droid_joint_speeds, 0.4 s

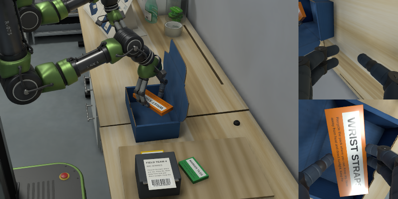R joints -17 -5 108 -3 -62 166, 496 -126 111, 9 -19 -98, -89 -47 1, 50, tips 0 -31 145, 12 35 147, -12 36 147. L joints 21 -5 110 8 -95 -99, 460 239 133, 26 -68 -68, 0 70 -71, 30, tips 0 24 145, 12 -23 147, -12 -23 146. Torso joints 672. Base. Camera 222 -1193 922, 19 78 -60, 98 -21 3

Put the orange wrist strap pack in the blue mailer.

[-0.02, 0.01, -0.02, 0.00, 0.01, 0.01, 0.72, 0.000, 0.000, 0.000, 0.000, 0.000, 0.000, 0.000, 0.000, 0.000, 0.00, 0.00, 0.00, 0.00, 0.00, 0.00, 0.76, 0.000, 0.000, 0.000, 0.000, 0.000, 0.000, 0.000, 0.000, 0.000, 0.000, 0.000, 0.000, 0.000]
